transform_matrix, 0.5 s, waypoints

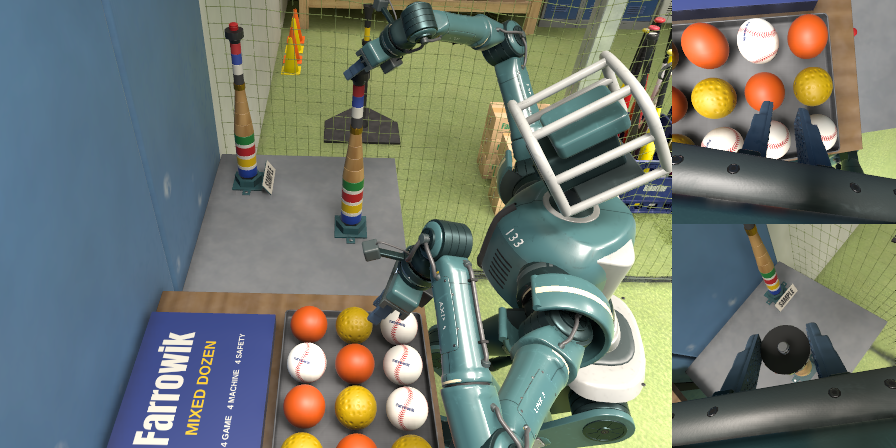R 486 -278 472, 61 -35 -71, -50 -86 -1, 47. L 345 249 294, 42 -5 -91, -13 -99 0, 24. Base. Camera 305 870 1030, 14 -74 -66, -98 -21 2
right matrix: 0.612 -0.503 0.610 0.486 -0.363 -0.864 -0.349 -0.278 0.703 -0.007 -0.712 0.472; gripper: 0.047
left matrix: 0.900 -0.131 0.416 0.345 -0.120 -0.991 -0.054 0.249 0.419 -0.001 -0.908 0.294; gripper: 0.024
base: 0.000 0.000 0.000

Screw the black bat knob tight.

right matrix: 0.270 -0.926 0.263 0.485 -0.657 -0.377 -0.653 -0.278 0.704 0.003 -0.710 0.471; gripper: 0.041
left matrix: 0.900 -0.132 0.416 0.345 -0.120 -0.991 -0.055 0.249 0.419 0.000 -0.908 0.294
